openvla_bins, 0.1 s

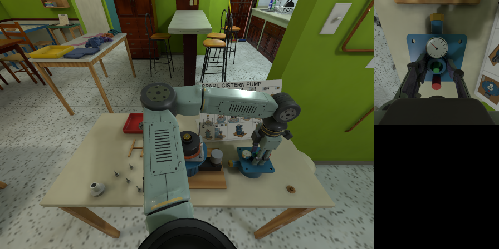R 284 129 599, 0 73 68, 0 -68 73, 45. Base. Head 0 43. Camera 593, 0 -73 -68

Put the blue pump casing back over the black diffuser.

128 122 122 128 128 128 66 128 128 128 128 128
